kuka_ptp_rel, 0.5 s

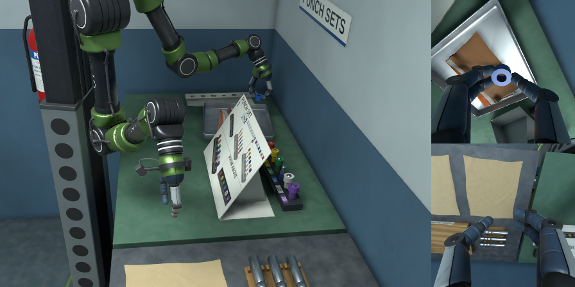R joints 44 -7 138 -15 -94 -162, 307 -477 1098, 0 0 -100, -37 93 0, 34, tips 0 -26 146, 12 25 147, -12 25 147. L joints 38 20 81 36 -85 113, 542 499 961, 0 1 -100, 86 -51 -1, 25, tips 0 20 145, 12 -21 146, -12 -21 147. Torso joints 759. Base. Camera 453 -1310 1798, -5 85 -52, 100 8 4

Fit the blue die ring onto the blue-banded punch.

R: GRIP(34.3)
L: PTP_REL {A1 -6.36, A2 -0.60, A3 1.21, A4 2.17, A5 -6.73, A6 -7.70}
L: GRIP(10.0)
